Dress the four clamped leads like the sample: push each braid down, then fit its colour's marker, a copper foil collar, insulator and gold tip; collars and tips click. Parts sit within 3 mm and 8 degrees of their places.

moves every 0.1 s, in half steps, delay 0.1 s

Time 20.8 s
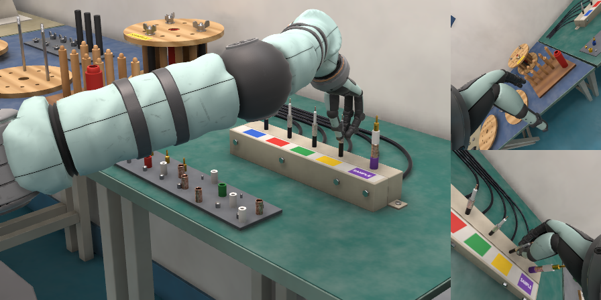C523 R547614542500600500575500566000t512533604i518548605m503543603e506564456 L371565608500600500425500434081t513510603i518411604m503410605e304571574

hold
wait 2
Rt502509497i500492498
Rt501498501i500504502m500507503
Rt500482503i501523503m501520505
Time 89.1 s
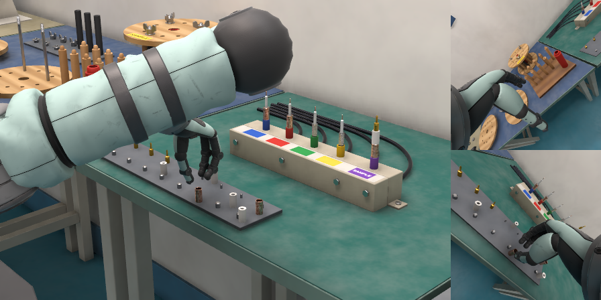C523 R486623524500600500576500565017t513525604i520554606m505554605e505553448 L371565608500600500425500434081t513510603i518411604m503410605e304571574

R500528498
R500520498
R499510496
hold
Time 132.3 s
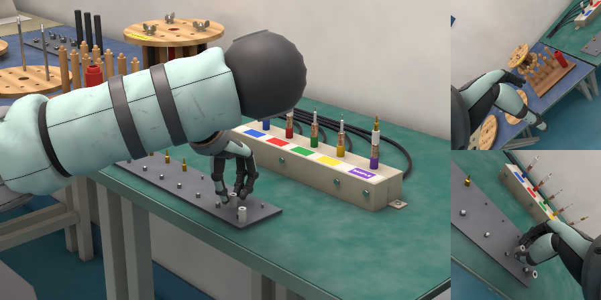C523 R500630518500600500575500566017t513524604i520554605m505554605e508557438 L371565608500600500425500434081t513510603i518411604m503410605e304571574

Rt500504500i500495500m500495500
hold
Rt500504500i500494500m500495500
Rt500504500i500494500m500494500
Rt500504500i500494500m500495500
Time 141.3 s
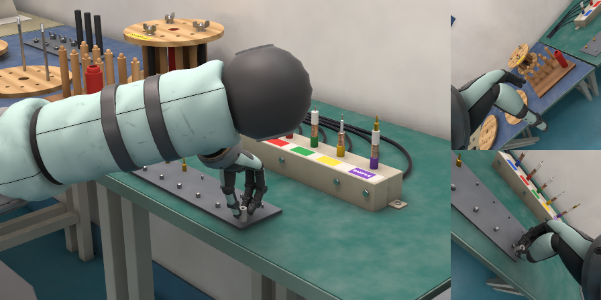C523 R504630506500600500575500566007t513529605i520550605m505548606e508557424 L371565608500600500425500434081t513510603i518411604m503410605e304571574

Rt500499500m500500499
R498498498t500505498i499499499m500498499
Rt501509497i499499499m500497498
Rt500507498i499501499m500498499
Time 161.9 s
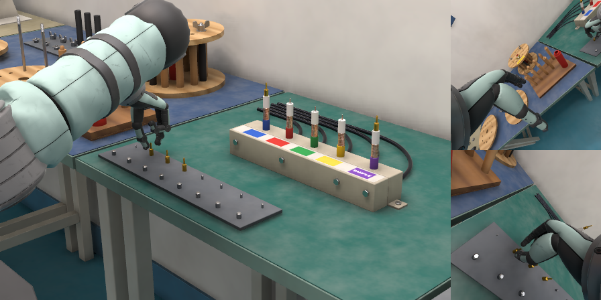C523 R464629574500600500575500566006t513526604i513552605m505537562e475559494 L371565608500600500425500434081t513510603i518411604m503410605e304571574

Rt500499501i500502501
Ri500501500
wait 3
R498496498t500506500i500495500
hold
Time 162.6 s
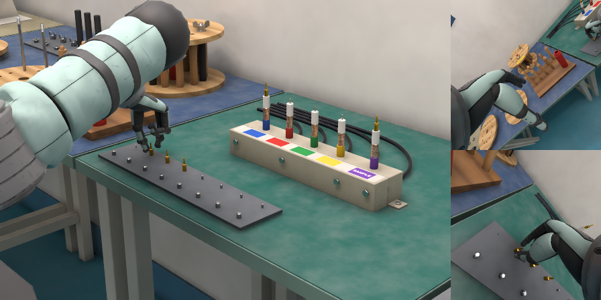C523 R464630574500600500575500566006t513526605i513552605m505537562e475559494 L371565608500600500425500434081t513510603i518411604m503410605e304571574

R498496498t500506500i500495500
Rt500506500i501494500
Rt500506500i501495500
Rt500502499i501495499
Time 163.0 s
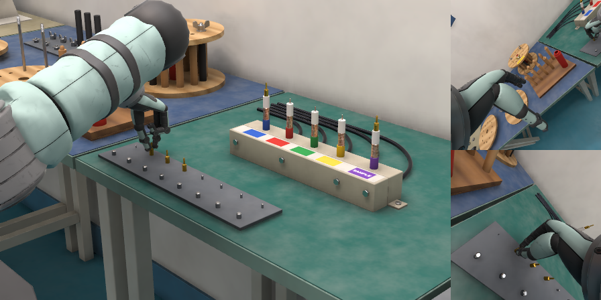C523 R463629574500600500575500566000t513533605i513547606m505537562e475559494 L371565608500600500425500434081t513510603i518411604m503410605e304571574

Rt500505498m500500499
Ri500496498m500500497
Rt501508498i501495498
Ri501494498m500500497
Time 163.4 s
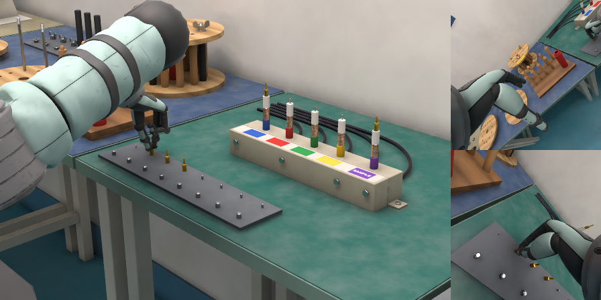C523 R463629574500600500575500566000t513533605i514546606m505537561e475559494 L371565608500600500425500434081t513510603i518411604m503410605e304571574

hold
hold
R498492498
R499484496
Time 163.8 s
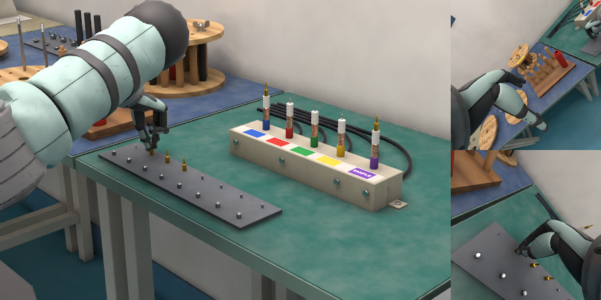C523 R463629574500600500575500566000t513534605i514546606m505537558e475559494 L371565608500600500425500434081t513510603i518411604m503410605e304571574

R501464496
R505444497
R518424491
R538412485
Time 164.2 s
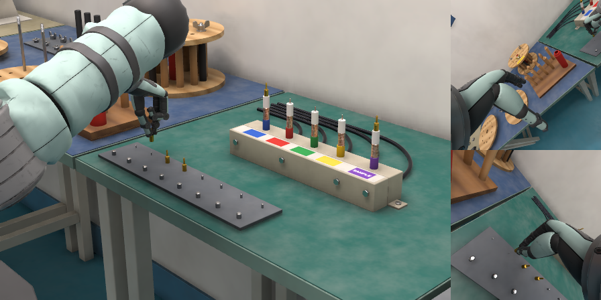C523 R464620574500600500575500566000t513534605i514546606m505537558e475555492 L371565608500600500425500434081t513510603i518411604m503410605e304571574

R559420481
R576432478
R586446476
R595458476e538500463
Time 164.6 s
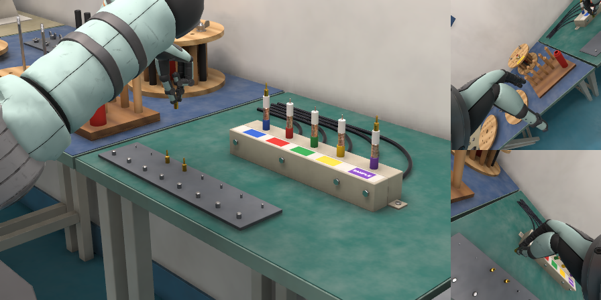C523 R479604570500600500575500566000t513534605i514546606m505537558e481546484 L371565608500600500425500434081t513510603i518411604m503410605e304571574

R598468479e537512469
R598474479e532514474
R600482481e523512478
R601490485e519518487
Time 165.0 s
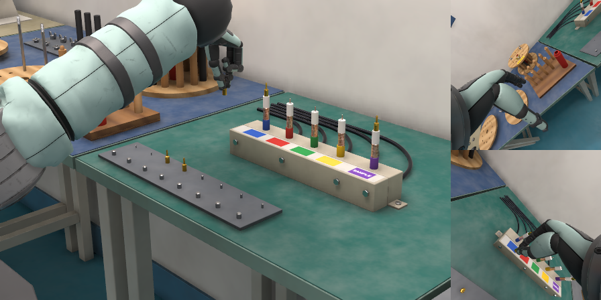C523 R501598566500600500575500566000t513534605i514546606m505537558e489546476 L371564608500600500425500434081t513510603i518411604m503410605e304571574

R600494491e515530499
R595498495
R574502498
R549502502
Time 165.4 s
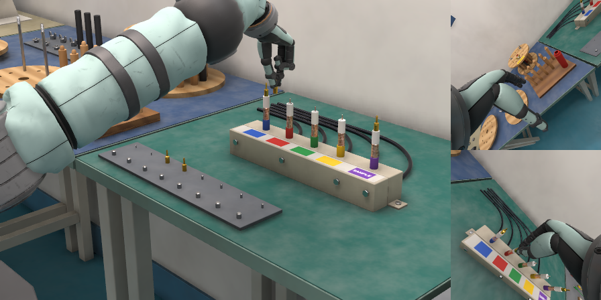C523 R522598564499600500575501566000t513534605i514546606m505537558e493551474 L371565608500600500425500434081t513510603i518411604m503410605e304571574

R522500502
R506500499
hold
hold
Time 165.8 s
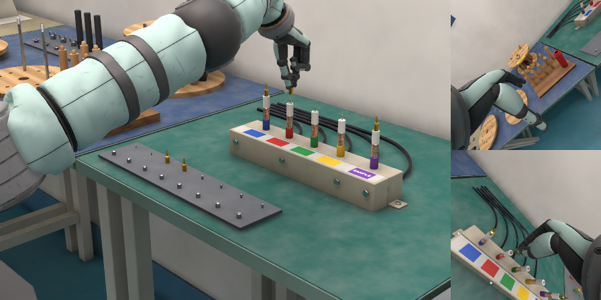C523 R527598565500600500575500566000t513534605i514546606m505537558e492555477 L371565608500600500425500434081t513510603i518411604m503410605e304571574

hold
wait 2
R496496497
hold
hold
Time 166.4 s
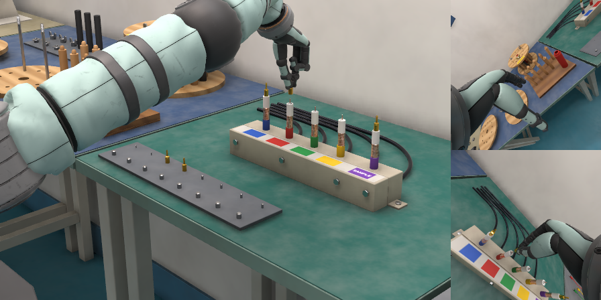C523 R527598566500600500575500566000t513534605i514546606m505537558e492555477 L371565608500600500425500434081t513510603i518411604m503410605e304571574

hold
R499500496
R497502495
R497502495
R499502496
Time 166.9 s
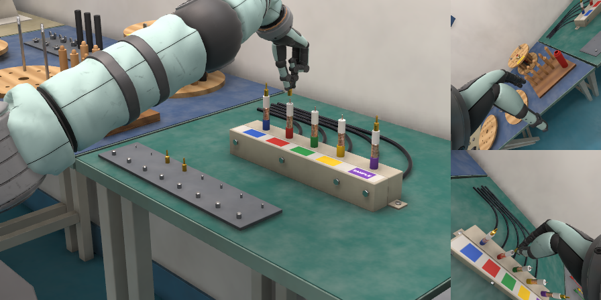C523 R527599565500600500575500566000t513534605i514546606m505537558e492555477 L371565608500600500425500434081t513510603i518411604m503410605e304571574

R499504496t502506498m500500499
R499504496
R499502496
R499502496
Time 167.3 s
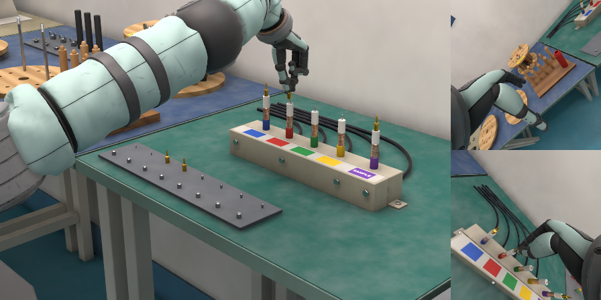C523 R527601565500600500575500566000t514534605i514546606m505537558e493555476 L371565608500600500425500434081t513510603i518411604m503410605e304571574

R499504496
R501506496
R501508496
R498510498
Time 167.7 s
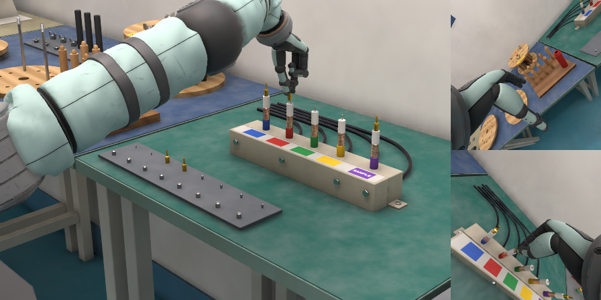C523 R527601565500600500575500566000t514535605i514546606m505537558e493556476 L370565608500600500425500434081t513510603i518411604m503410605e304571574

R499512496
R501514496
R501516496
R498516498
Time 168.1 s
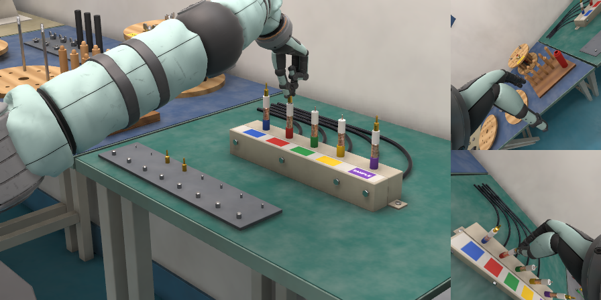C523 R527603565500600500575500566000t514535605i514546606m505537558e493556476 L370565608500600500425500434081t513510603i518411604m503410605e304571574

R498512498
hold
hold
R500508498t501504499i501495499
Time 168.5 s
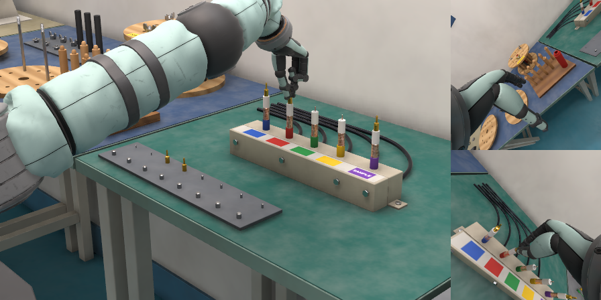C523 R527603565501600500575499566000t513534605i514546606m505537558e493557476 L370565608500600500425500434081t513510603i518411604m503410605e304571574

R498502498t500501500i500499500
R498498498t500499500i500501500
R498494498t500499500i500501500
R499480496t501498500i500503500
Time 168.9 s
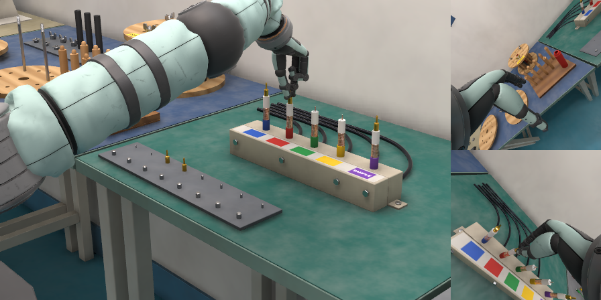C523 R527603565500600500575500566000t513533605i514546606m505537558e493556476 L371565608500600500425500434081t513510603i518411604m503410605e304571574

R495464495t501498500i500503500
R476466495t500494499i499506499m500500501
R454478495t500492499i499507499m500500502
R430492494
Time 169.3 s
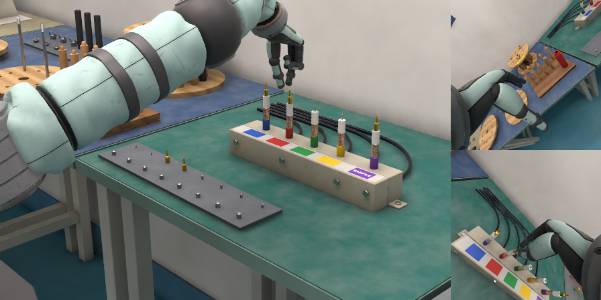C523 R523597565500600500575500566001t513529605i514550605m505537558e492553476 L371565608500600500425500434081t513510603i518411604m503410605e304571574

R411502495t499496500m500500502
R403512495m500500502
R404520493
R405528493m500500502
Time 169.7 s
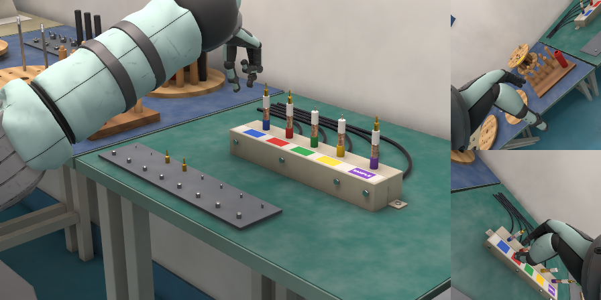C523 R503599565501600500575499566009t513524605i513555605m505537560e491547474 L371565608500600500425500434081t513510603i518411604m503410605e304571574

R409534494
R411540496
R417548496
R427560496
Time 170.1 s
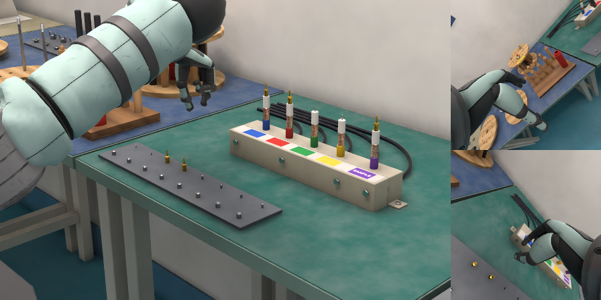C523 R483608564500600500575500566009t512524605i513555605m505537562e487546477 L371565608500600500425500434081t513510603i518411604m503410605e304571574

R440564496
R460552496
R478538496
R493520496
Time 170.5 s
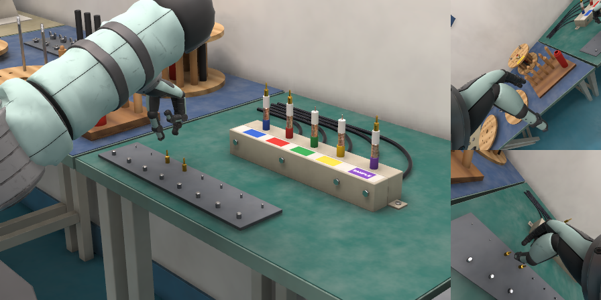C523 R472621564500600500575500566009t512524605i513555605m505537562e484550484 L371565608500600500425500434081t513510603i518411604m503410605e304571574

hold
hold
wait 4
R501498496
hold
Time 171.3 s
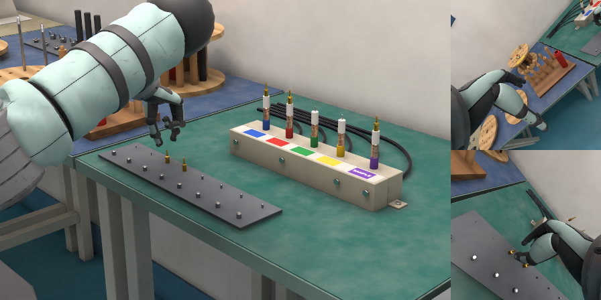C523 R471623564500600500575500566009t512524605i513555605m505537562e484552484 L371565608500600500425500434081t513510603i518411604m503410605e304571574

hold
R500512498t500502500i500498500
R500528498t500504499
R500528498t500505499i500497500m500500498
R500520498t500501500i500501500m500500501
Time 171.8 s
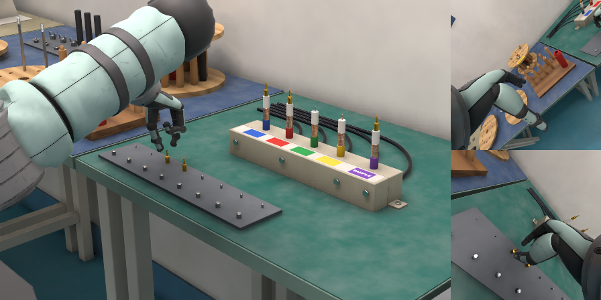C523 R471626564500600500575500566007t512525605i513554605m505537562e484554485 L371565608500600500425500434081t513510603i518411604m503410605e304571574

Rt500503499i500497499m500500499
R498500498t500498500i500499500m500500501
Rt500502499i500497499
Ri500498500m500500498
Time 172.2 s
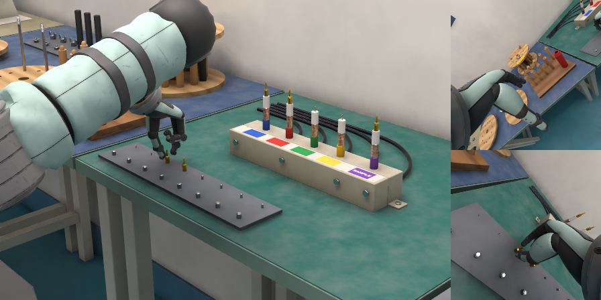C523 R472629564500600500575500566003t513528604i513552605m505537561e484556486 L371565608500600500425500434081t513510603i518411604m503410605e304571574

hold
Rm500500497
Rm500500498
Rt500497502i500502501m500500502
Rm500499503
Rt500497501
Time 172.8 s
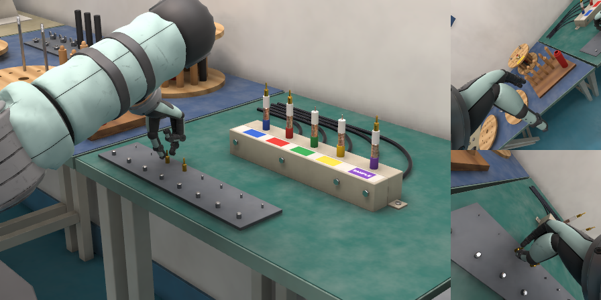C523 R471630564500600500575500566003t512528604i513551605m506536560e484556486 L371565608500600500425500434081t513510603i518411604m503410605e304571574

Rt500503500i500498500m500500502
Rt500507500i500494500
Rt500506500
Rt500506500i500494500
Rt500506499i501494499
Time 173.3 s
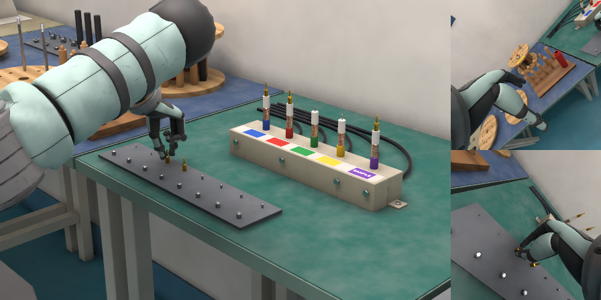C523 R471629564500600500575500566000t512531605i513548606m506536562e484556486 L371565608500600500425500434081t513510603i518411604m503410605e304571574

Rt501505498i501495498m500500499
Rm500500498
Rt501505498i501494498m500500497
Ri501495499
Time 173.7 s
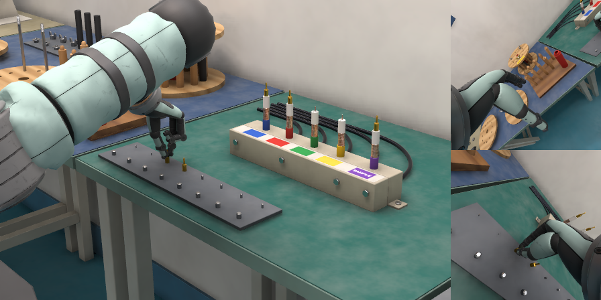C523 R471629564500600500575500566000t513533604i514545605m506536562e484556486 L371565608500600500425500434081t513510603i518411604m503410605e304571574

R501496496m500500497
R501492496
R500484498
R501464496e501488494
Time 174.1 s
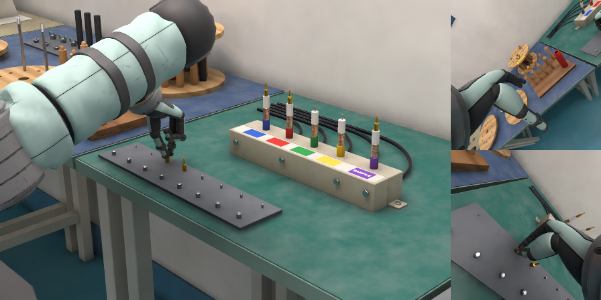C523 R472629564500600500575500566000t513534604i514545606m506536558e484556486 L371565608500600500425500434081t513510603i518411604m503410605e304571574

R505442495e505480487
R520424490
R540414485
R561420480
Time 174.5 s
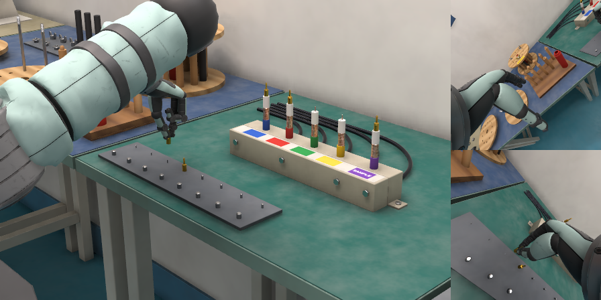C523 R474618563500600500575500566000t513534604i514545606m506536558e485550482 L371565608500600500425500434081t513510603i518411604m503410605e304571574

R578432475
R589446475
R595458474
R599468475
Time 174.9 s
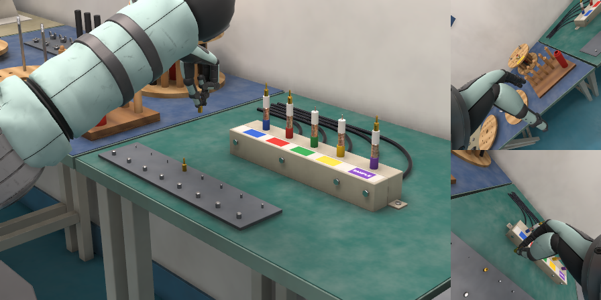C523 R490603559500600500575500566000t513534604i514545606m506536558e491544471 L371565608500600500425500434081t513510603i518411604m503410605e304571574

R601476475
R602482480
R604488482
R600496487
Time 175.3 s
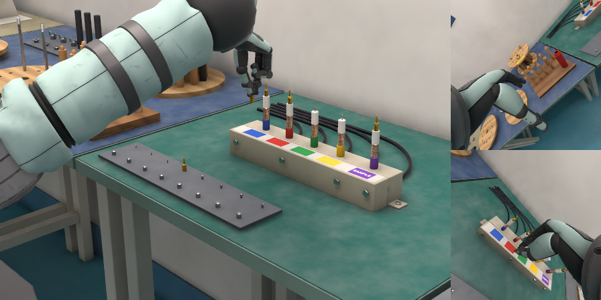C523 R513598554500600500575501566000t513534604i514545606m506536558e496546464 L371565608500600500425500434081t513510603i518411604m503410605e304571574

R595500493
R576502499
R551504502
R524502503
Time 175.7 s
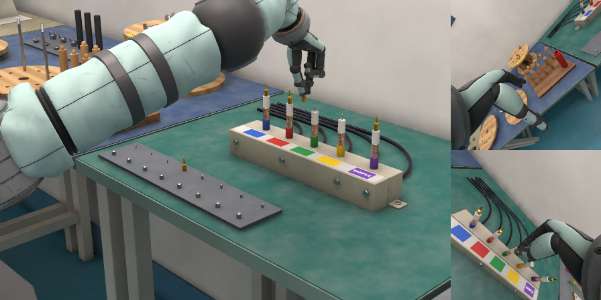C523 R534598553499600500575501566000t513534604i514545606m506536558e498552465 L371565608500600500425500434081t513510603i518411604m503410605e304571574

hold
hold
hold
hold
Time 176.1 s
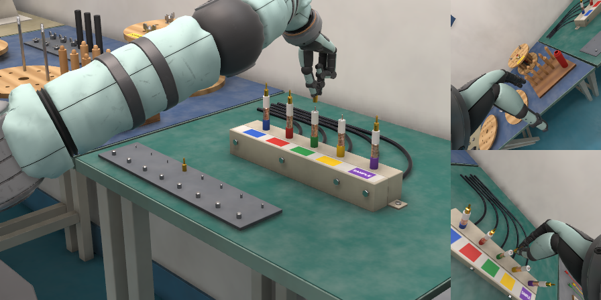C523 R537599554500600500575500566000t513534604i514545606m506536558e498553466 L371565608500600500425500434081t513510603i518411604m503410605e303571574

R500500498
R500502498
R498504498
R498504498
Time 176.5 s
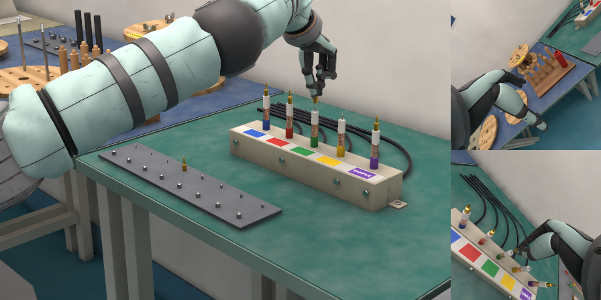C523 R537599554500600500575500566000t513534604i514545606m506536558e498553467 L371565608500600500425500434081t513510603i518411604m503410605e304571574

R498504498
R499502496
R499502496
R499504496
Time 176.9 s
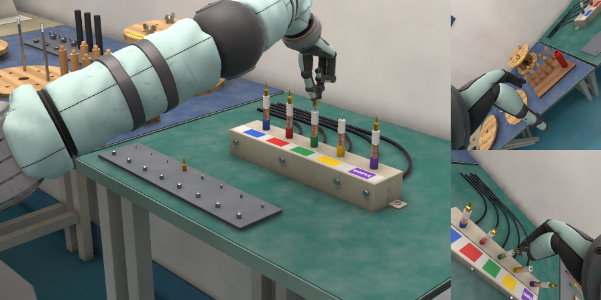C523 R537601554500600500575500566000t513534604i514545606m506536558e498554467 L371565608500600500425500434081t513510603i518411604m503410605e304571574

R499504496
R499506496
R498508498
R500510498
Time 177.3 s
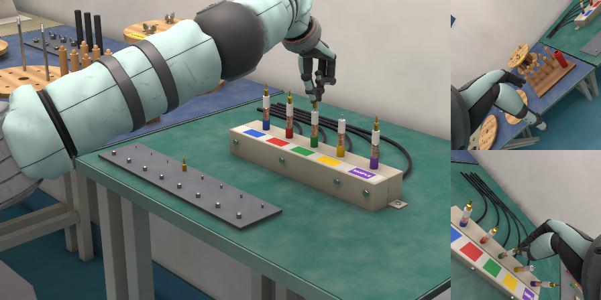C523 R537602554500600500575500566000t513534604i514545606m506536558e499555466 L371565608500600500425500434081t513510603i518411604m503410605e303571574

R501512496
R499514496
R501514496
R501512496
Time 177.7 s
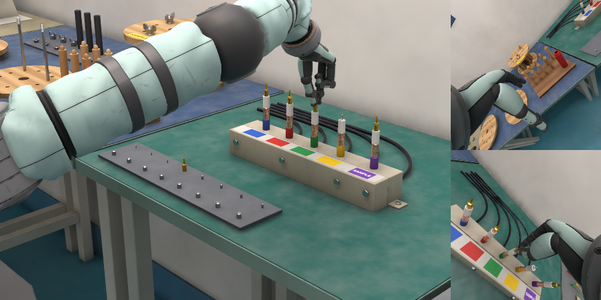C523 R537603554500600500575500566000t512534604i514545606m506536558e499555466 L371565608500600500425500434081t513510603i518411604m503410605e304571574

R498514498
hold
R500512498
hold
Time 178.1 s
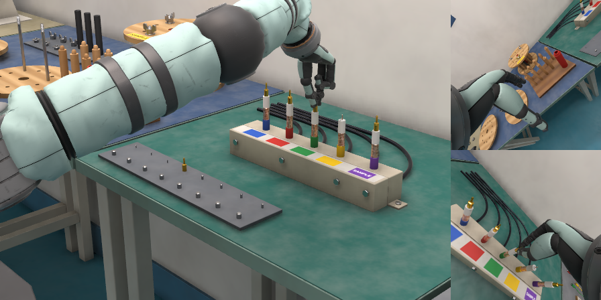C523 R537603554501600501575499566000t512534604i514546606m506536558e499556466 L370565608500600500425500434081t513510603i518411604m503410605e304571574

Rt502503499
R500506498t501501500i500498500
R500502498t500499500i500500499
R499498496t500499500i500501500
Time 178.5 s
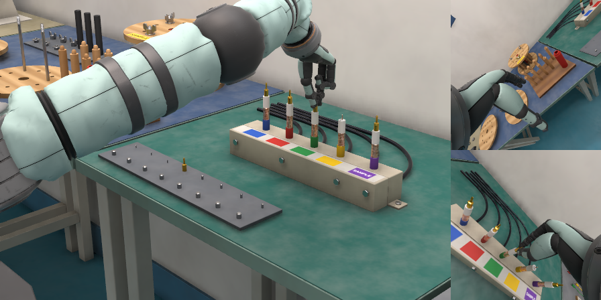C523 R537603554500600500575500566000t512533604i514547606m506536558e499556467 L371565608500600500425500434081t513510603i518411604m503410605e304571574

R499492496t500498500i500502500
R499478496t500497500i500503500
R495464497t500494500i499506500m500500501
R476464497t501493500i499507499m500500502
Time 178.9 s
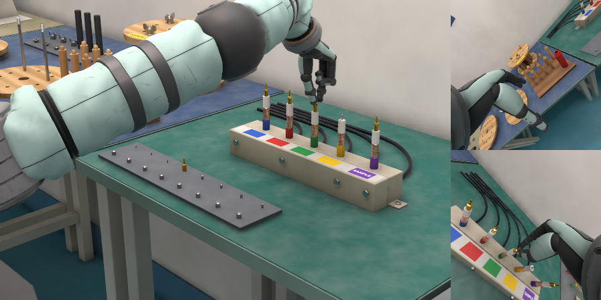C523 R537601554500600500575500566000t512531604i514548606m506536558e499554466 L371565609500600500425500434081t513510603i518411604m503410605e304571574

R454478495m500499503
R429492496m500500502
R409504498m500500502
R400512498
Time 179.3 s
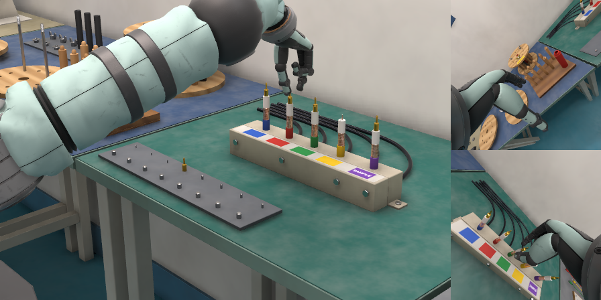C523 R524597554500600500575500566008t513524604i513555605m506536561e498549464 L371565608500600500425500434081t513510603i518411604m503410605e303571574

R400518498m500501502
R403528497
R407534498
R409542498
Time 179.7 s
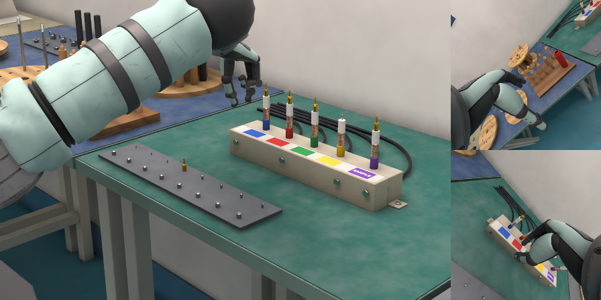C523 R502603554501600500575499566009t513524604i513555605m506537562e496545465 L371565608500600500425500434081t513510603i518411604m503410605e304571574

R413548497
R423558497
R437562498
R458556498
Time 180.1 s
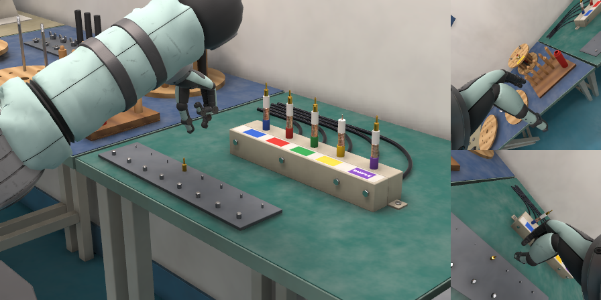C523 R484615554500600500575500566009t513524604i513555605m506537563e492546471 L371565608500600500425500434081t513510603i518411604m503410605e304571574

R478540498
R490520498
hold
hold
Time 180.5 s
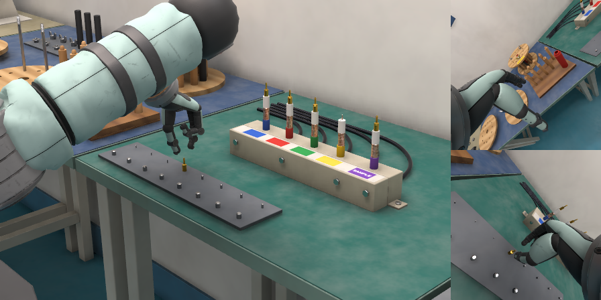C523 R479623555500600500575500566009t513524604i513555605m506537563e491550475 L371565608500600500425500434081t513510603i518411604m503410605e304571574

hold
hold
R502514498t500502500i500498500
R502528498t500503500m500500499
R500528498t500504499i500497499m500500497
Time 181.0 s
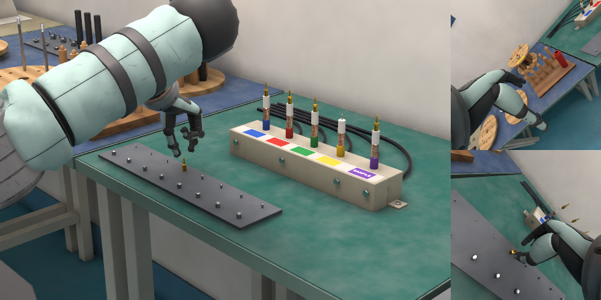C523 R480625555500600500575500566008t513525604i513554605m506537563e491551476 L371565608500600500425500434081t513510603i518411604m503410605e304571574

R499520496t500501500i500499500m499500500
R499510496t500503499i500497499m500500499
Rt500499501i500500501m500500502
Rt500502500i500499500m500499500
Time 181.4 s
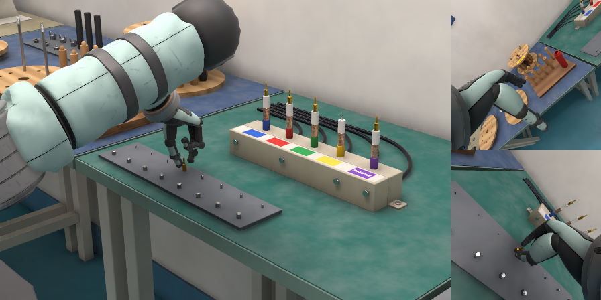C523 R480630555500600500575500566004t513528604i513552605m505537561e492554477 L371565608500600500425500434081t513510603i518411604m503410605e304571574

Rt500502500i500498500m500500499
Rt500499500i500501500m500500501
Rm500500501
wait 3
Rt500504500i500496500
R500496498
Rt500504500i500496500
